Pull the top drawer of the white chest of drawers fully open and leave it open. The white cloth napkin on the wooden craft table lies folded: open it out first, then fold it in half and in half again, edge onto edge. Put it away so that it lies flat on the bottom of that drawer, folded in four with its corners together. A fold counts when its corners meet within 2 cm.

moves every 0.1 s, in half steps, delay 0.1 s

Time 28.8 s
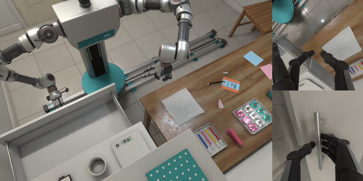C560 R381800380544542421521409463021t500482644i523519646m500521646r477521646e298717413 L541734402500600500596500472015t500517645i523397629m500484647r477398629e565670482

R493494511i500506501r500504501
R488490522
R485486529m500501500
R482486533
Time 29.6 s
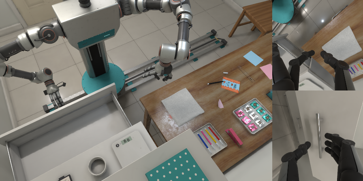C560 R376796389544542421521409463039t500471645i523528647m500528646r477528647e295712416 L541734402500600500596500472015t500517645i523397629m500484647r477398629e565670482

R500500500
hold
hold
B500505500
B500514500
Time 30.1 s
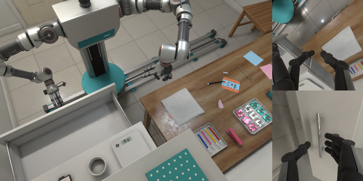C560 R376796389544542421521409463039t500471645i523528647m500528646r477528647e295712416 L541734402500600500596500472015t500517645i523397629m500484647r477398629e565670482

B500525500
R504498501500500500500 B500534499
B500543499
B500550499
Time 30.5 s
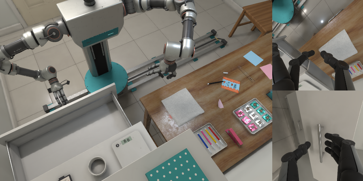C560 R384796394544542421521409463039t500471645i523528647m500528646r477528647e303712421 L550734407500600500596500472015t500517645i523397629m500484647r477398629e573670486

B500556499
R501498502 B500561499
B500565499
B500567499
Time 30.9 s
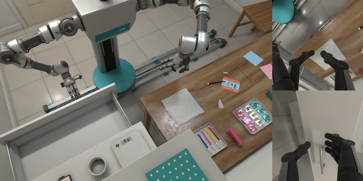C560 R404796406544542421520409463039t500471645i523528647m500528646r477528647e324712433 L570734418500600500596500472015t500517645i523397629m500484647r477398629e594670498

B499567499
B499566499
B500564499
B500560499
